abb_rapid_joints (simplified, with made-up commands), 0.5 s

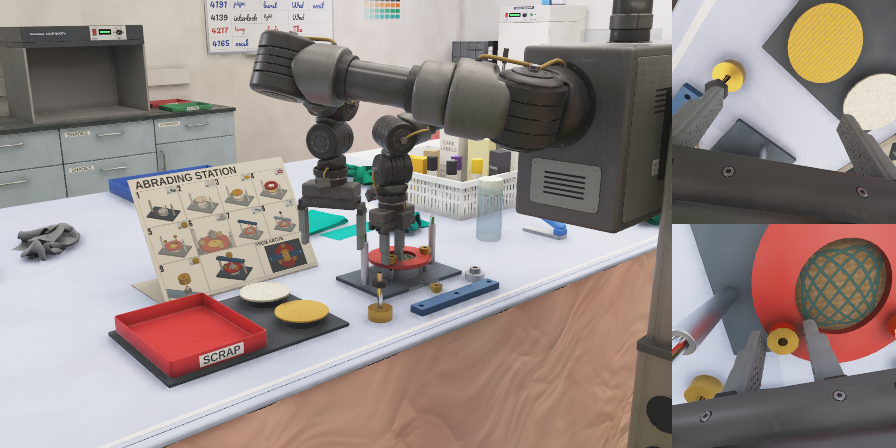R joints 85 -9 -110 57 -71 6 -24, 562 12 73, 0 0 -100, 4 -100 0, 37. L joints 102 31 -113 103 -71 6 98, 519 234 172, 0 0 -100, 90 44 0, 110. Torso joints 788. Base. Camera -500 1137 596, 72 -64 -28, -67 -74 -2
T_ROB_R: MoveAbsJ [85.1,-8.7,-110.2,57.4,-71.0,6.4,-24.5], v10, fine, tool0;
T_ROB_R: g_MoveTo 37.0;
T_ROB_L: MoveAbsJ [101.7,30.6,-113.5,103.3,-70.6,6.0,97.8], v10, fine, tool0;
T_ROB_L: g_MoveTo 110.0;
Set_torso [788.3];
Set_base [0.0,0.0,0.0];

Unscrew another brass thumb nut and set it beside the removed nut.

T_ROB_R: MoveAbsJ [84.7,-8.3,-109.0,58.0,-71.4,5.1,44.3], v10, fine, tool0;
